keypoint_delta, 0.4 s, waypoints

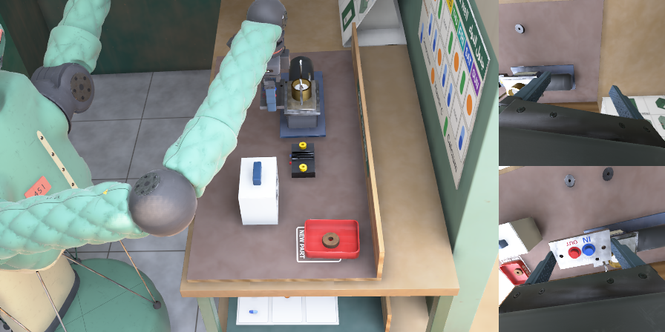R -32 943 1118, -1 100 0, 5 0 100, 99. L -32 888 1423, 0 100 0, 31 0 95, 110. Camera 1125, -7 73 68, 100 9 0

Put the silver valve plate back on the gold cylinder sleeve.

R568465572503500511502499491 L500500500500500500500501500
